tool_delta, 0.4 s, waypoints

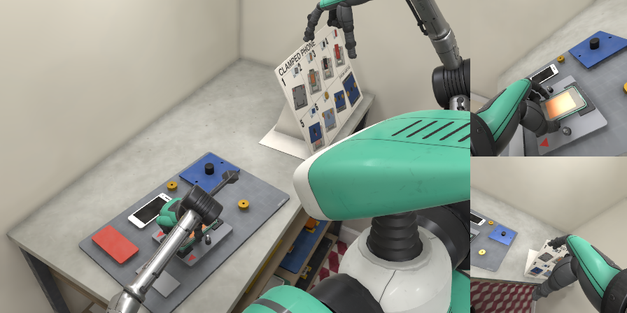R 199 385 840, 0 100 0, -65 0 76, 96, tips 15 -12 123, 23 106 124, 6 106 125, -10 40 66, -21 39 59. L -121 755 640, 9 99 12, 76 1 -65, 35, tips 15 -12 125, 15 -79 125, 6 -45 63, -10 -42 56, -22 -42 51. Base. Camera 795, -1 64 77, 100 1 0

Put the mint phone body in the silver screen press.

R501500500t500500500i500500500m500500500r500500500l500500500 L499499503500505501485t502475496i502524496m500500500r500500500l501500500 B500500500
